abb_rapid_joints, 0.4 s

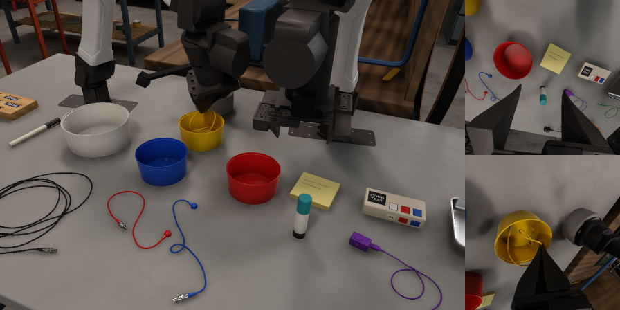R joints 66 22 92 71 63 -47, 144 9 70, -44 12 -89, -84 -39 37, 1. L joints 14 11 86 85 91 11, 322 230 149, -3 3 -100, 4 100 3, 75. Camera 828 221 456, -80 -16 -58, -21 98 2
T_ROB_R: MoveAbsJ [66.1,21.6,91.9,71.0,63.2,-46.6], vmax, fine, tool0;
T_ROB_R: g_MoveTo 0.8;
T_ROB_L: MoveAbsJ [13.8,11.3,86.1,84.5,91.1,11.2], vmax, fine, tool0;
T_ROB_L: g_MoveTo 75.0;

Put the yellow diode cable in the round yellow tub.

T_ROB_R: MoveAbsJ [71.4,24.0,96.2,69.6,76.6,-71.1], vmax, fine, tool0;
T_ROB_R: g_MoveTo 0.0;
